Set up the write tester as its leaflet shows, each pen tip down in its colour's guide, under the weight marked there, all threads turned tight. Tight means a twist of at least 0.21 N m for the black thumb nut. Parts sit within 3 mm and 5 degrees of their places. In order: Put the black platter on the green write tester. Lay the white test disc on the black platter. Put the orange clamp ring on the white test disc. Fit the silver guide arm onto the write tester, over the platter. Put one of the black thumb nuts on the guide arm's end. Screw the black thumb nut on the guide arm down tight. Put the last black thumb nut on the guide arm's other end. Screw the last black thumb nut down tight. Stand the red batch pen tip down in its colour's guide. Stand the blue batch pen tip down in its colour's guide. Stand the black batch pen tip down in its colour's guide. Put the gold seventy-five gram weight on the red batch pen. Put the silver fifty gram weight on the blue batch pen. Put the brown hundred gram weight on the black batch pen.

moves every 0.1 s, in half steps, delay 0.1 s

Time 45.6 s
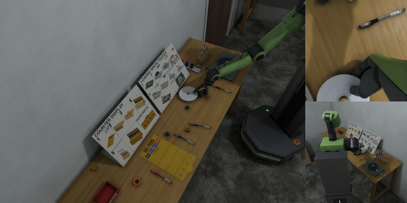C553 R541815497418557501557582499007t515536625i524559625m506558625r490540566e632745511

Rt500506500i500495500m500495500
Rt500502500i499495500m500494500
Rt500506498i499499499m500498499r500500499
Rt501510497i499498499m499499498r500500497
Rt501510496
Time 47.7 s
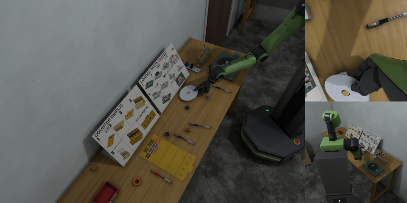C553 R541810498409540493540591503000t515542624i523555625m507555625r490541559e642754518

R504482503497496516500
R502474502500496512500
R502466502501498508500
R509458506
R523454510500502502500
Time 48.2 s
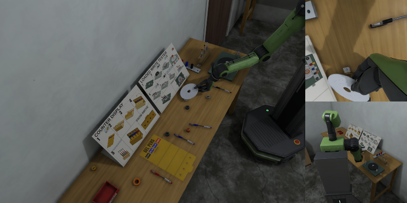C553 R542804498405530489530595503000t515542625i523555625m506555625r490541559e648757521

R536446514500504500500
R548438518500506500500
R563446524500506500500
R578462531500506500500
R593480537
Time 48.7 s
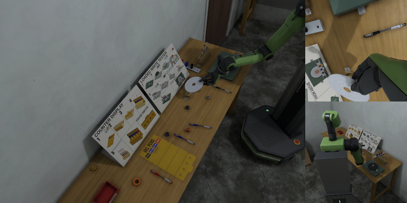C553 R552790502405530492529596502000t515542625i523555625m506555625r490541559e657761527

R600492543500504502500
R604500543
R602502543500502500500
R602502543
R601500541
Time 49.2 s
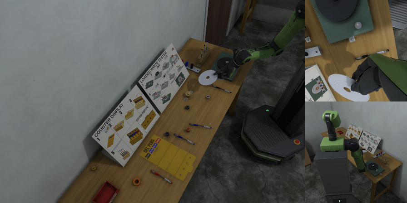C553 R578787512404529495529596501000t515542625i523555625m506555625r490541559e679765542

R593500537
R582500534500498500500
R563500526t499504498m500498499
R543500519500498500500
R521500509
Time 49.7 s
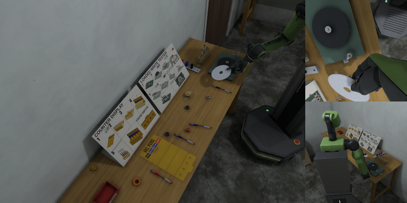C553 R601787521405530494529596502000t515542624i523555625m506555625r490541559e699760558

hold
hold
hold
hold
B500500496
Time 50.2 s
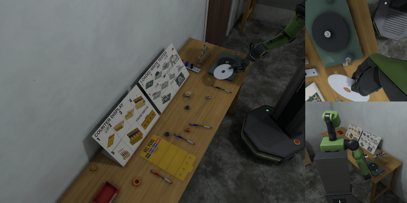C553 R604787522405529494529596502000t514541624i523555625m506555625r490541559e701758560

B500500483
B500500465
R502500502 B500500448
B500500437
B500500432
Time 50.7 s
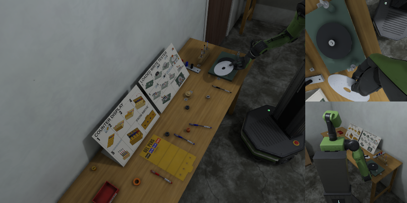C553 R607787532404530502530596499000t514541624i523555625m506555625r490541559e707758562

B500500433
B500500441
B500500453
B500500469
hold
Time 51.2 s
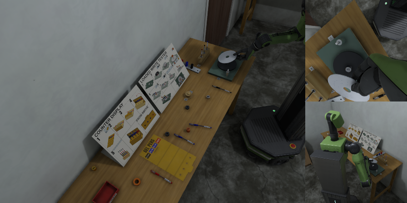C553 R619787557407529523528596493000t514541624i523555625m506555625r490541559e724758563

R498500498
hold
hold
hold
hold
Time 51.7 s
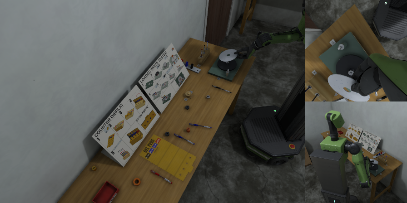C553 R621787559408530525528596492000t514541624i523555625m506555625r490541559e725758563

R502514502
R501530504500498500500
R503542505500496500500
R505546505500496500500
R505540505500496500500
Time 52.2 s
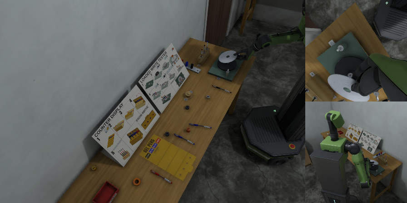C553 R621793559407530524529596492000t514541624i523555625m506555625r490541559e726758563

R503530505
R502516502
hold
hold
R500500498
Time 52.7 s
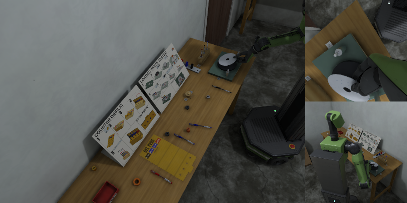C553 R621799560407529522529596493000t514541624i523555625m506555625r490541559e728757563

R500502498
R498510500
R498520502500498500500
R498526502
R500526500500498500500
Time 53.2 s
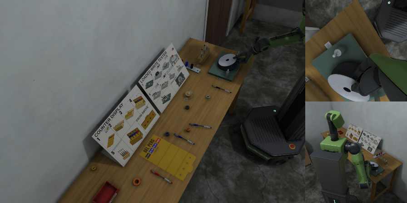C553 R621801560407530522529596493000t514541624i523555625m506555625r490541559e728758562

R500520498498500498500
R498514498499502496500
R499508496499504496500
R499506496497506493500
R501504496497508493500
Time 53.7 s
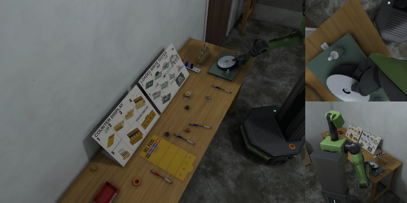C553 R621806560408532522531595492000t514541624i523555625m506555625r490541559e727759560

R499502496497506493500
R498502498499506494500
R498502498499506494500
R499502496499506494500
R499502496499506494500
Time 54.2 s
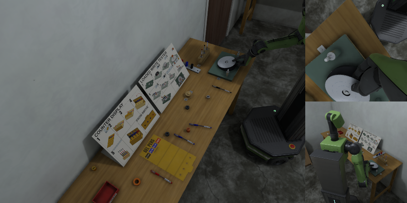C553 R621807560411537527535593488000t514541624i523555625m506555625r490541559e724760557

R499502496499506494500
R501502496499506494500
R501502496497506491500
R501502496497506491500
R499502496497506493500
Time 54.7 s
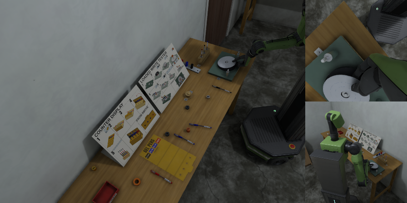C553 R621808559415543531540590485000t514542624i523555625m506555625r490541559e721762555

R501502496497506493500
R503500494497506493500
R503500494497506493500
R501502496499506494500t501504499i500497499
R501502496499506494500
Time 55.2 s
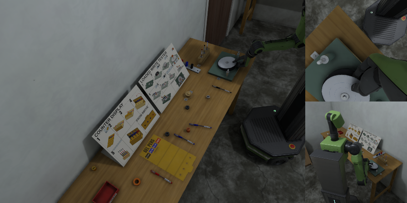C553 R622808558420549534545587480000t514541624i523555625m506555625r490541559e718763552

R501502496497506495500
R499502496497506495500
R499500496497506495500
R499500496499506494500
R498502498499504496500
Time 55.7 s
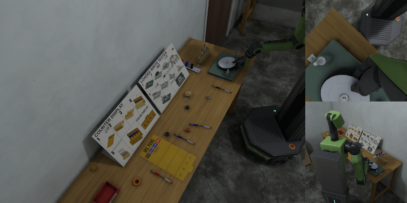C553 R622809557424553538547585476000t515541624i524555625m506554625r490541559e715764551

hold
hold
hold
R506500499500498500500t500504499i499498499m500499500
R513498496t500501500i500499500m500499500
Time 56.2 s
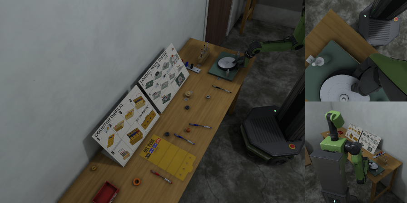C553 R621809557426555539548584475000t515541624i524555625m506554625r490541559e714765550

R519498495500496500500t500499500i500501500m500501500
R521496495t500499500i500503500m500503500
R519494495500496500500t500497500i500504500m500504500
R517490495500496500500t500496500i500505500m500505500
R513480494t500494500i500504500m500505500r500499503
